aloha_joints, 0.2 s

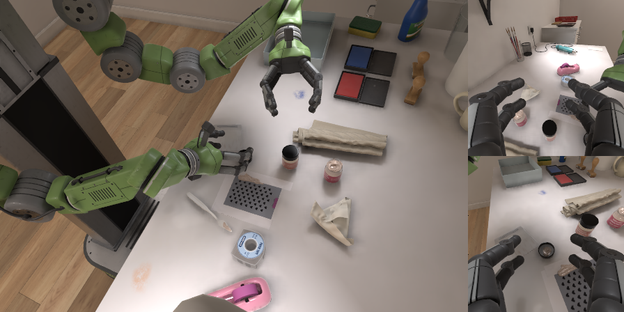R joints -21 -41 79 75 68 -91 69, 436 109 88, 24 77 -59, 96 -30 0, 75, tips 18 -45 147, 18 45 147, -18 45 147, -18 -45 146. L joints 27 6 47 72 125 -133 77, 567 179 212, 35 -87 -34, -93 -35 -7, 65, tips 18 41 147, 18 -41 146, -18 -41 146, -18 41 146. Torso joints 565. Camera 703 -299 736, -32 49 -81, 91 39 -12
[0.466, 0.108, 0.816, 1.261, 2.178, -2.315, 1.338, 0.52, 0.018, 0.041, 0.147, 0.018, -0.041, 0.146, -0.018, -0.041, 0.146, -0.018, 0.041, 0.146, -0.364, -0.719, 1.370, 1.314, 1.185, -1.594, 1.200, 0.59, 0.018, -0.045, 0.147, 0.018, 0.045, 0.147, -0.018, 0.045, 0.147, -0.018, -0.045, 0.146, 0.565]

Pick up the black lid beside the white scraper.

[0.465, 0.108, 0.815, 1.261, 2.177, -2.314, 1.336, 0.52, 0.018, 0.041, 0.147, 0.018, -0.041, 0.146, -0.018, -0.041, 0.146, -0.018, 0.041, 0.146, -0.362, -0.719, 1.370, 1.313, 1.187, -1.595, 1.198, 0.59, 0.018, -0.045, 0.147, 0.018, 0.045, 0.146, -0.018, 0.045, 0.146, -0.018, -0.045, 0.146, 0.565]
